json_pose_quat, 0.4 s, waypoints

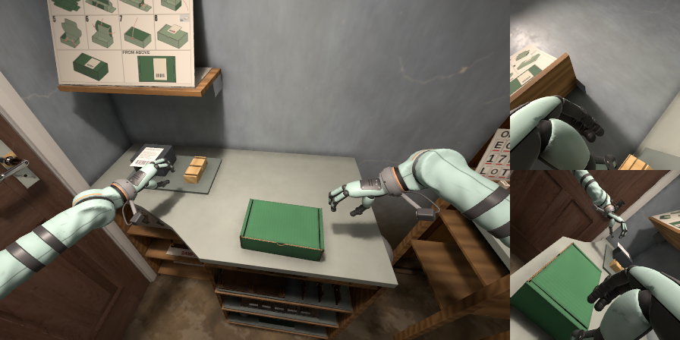R 508 -158 938, 3 18 -98, 14 97 18, 35, tips 13 15 104, 18 63 105, 4 63 105. L 574 342 940, 68 -24 -69, -64 26 -72, 26, tips 13 -21 104, 18 -58 105, 4 -61 105. Base. Head 8 34. Camera 152 12 1368, 74 11 -66, 14 -99 -2
{"right": {"position": [0.508, -0.158, 0.938], "rotation": [0.009, 0.070, 0.993, 0.090], "gripper": 0.035, "thumb": [0.013, 0.015, 0.104], "index": [0.018, 0.063, 0.105], "middle": [0.004, 0.063, 0.105]}, "left": {"position": [0.574, 0.342, 0.940], "rotation": [0.233, -0.518, 0.760, -0.315], "gripper": 0.026, "thumb": [0.013, -0.021, 0.104], "index": [0.018, -0.058, 0.105], "middle": [0.004, -0.061, 0.105]}, "base": [0.000, 0.000, 0.000], "head": [0.138, 0.590]}

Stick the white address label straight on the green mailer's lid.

{"right": {"position": [0.507, -0.158, 0.938], "rotation": [0.009, 0.070, 0.994, 0.088], "gripper": 0.036, "index": [0.018, 0.064, 0.105]}, "left": {"position": [0.608, 0.494, 0.910], "rotation": [0.361, -0.596, 0.614, -0.371], "gripper": 0.031, "thumb": [0.013, -0.018, 0.105], "index": [0.018, -0.061, 0.106]}}
